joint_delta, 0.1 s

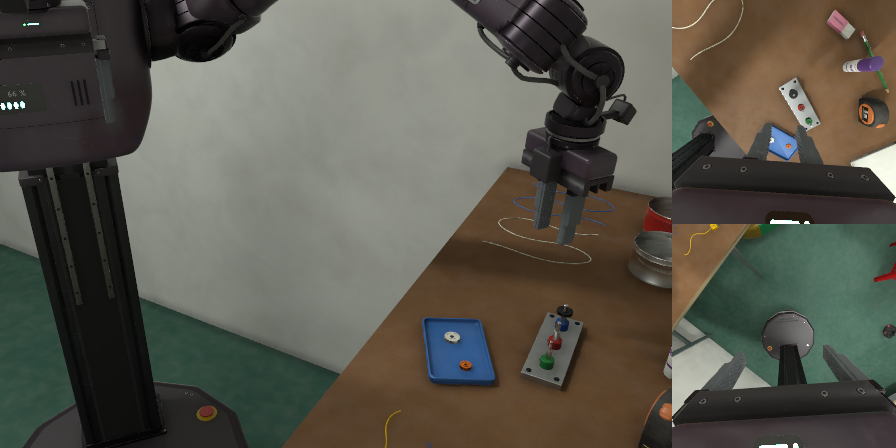R joints 160 14 -110 117 -51 59 -157, 308 15 338, 0 0 -100, 0 -100 0, 110. L joints -41 138 -7 68 -44 52 21, 486 597 173, -1 0 -100, 100 7 -1, 34. Torso joints 687. Camera 1069 58 581, -82 32 -48, 37 93 0

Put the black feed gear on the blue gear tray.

R500500500500500501500500 L407487510438583502433500
